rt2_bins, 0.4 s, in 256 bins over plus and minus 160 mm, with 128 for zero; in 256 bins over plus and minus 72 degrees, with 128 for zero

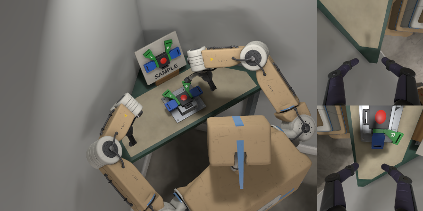R 441 -194 134, -4 -17 -99, 100 -7 -3, 55, tips 0 -36 146, 0 36 146. L 430 220 133, 0 11 -99, -99 -12 -1, 56, tips 0 36 146, 0 -36 146. Base. Camera -290 368 1877, 39 -17 -90, -55 -83 -8

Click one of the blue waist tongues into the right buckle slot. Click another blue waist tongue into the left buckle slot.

1 128 128 128 128 128 128 142 128 128 128 128 128 128 128 128 128 128 128 128 142 128 128 128 128 128 128 128 128 128
